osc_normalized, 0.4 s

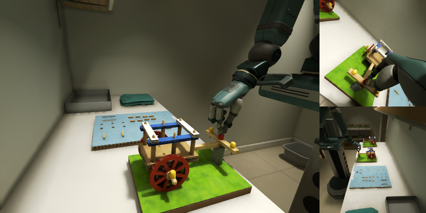R 33 413 135, 0 0 -100, -3 100 0, 0, tips 14 38 124, 17 53 125, 6 44 70. Base. Camera -305 714 326, 90 -30 -30, -30 -95 5

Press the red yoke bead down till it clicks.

[0.076, -0.018, 0.340, -0.002, -0.002, -0.043, 0.48, 0.002, -0.059, -0.001, 0.000, 0.067, -0.006, 0.000, 0.000, 0.009, 0.000, 0.000, 0.000]
